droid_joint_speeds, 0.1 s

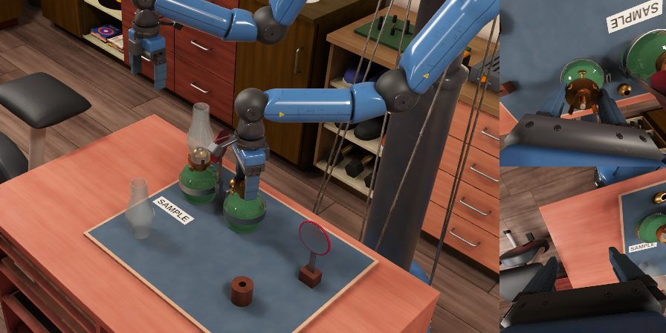R joints 35 18 93 0 -111 -35, 457 -478 1018, 0 0 -100, 0 100 0, 94. L joints -38 22 68 0 -90 -167, 462 -79 905, 0 0 -100, -41 -91 0, 58. Torso joints 829. Base. Camera 1351 814 1897, -57 -57 -60, -74 67 6

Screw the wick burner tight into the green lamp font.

[0.00, -0.01, 0.03, 0.00, -0.01, 0.00, 0.00, 0.00, -0.02, 0.07, 0.00, -0.04, 0.00, 0.00, 0.000, 0.000, 0.000, 0.00]
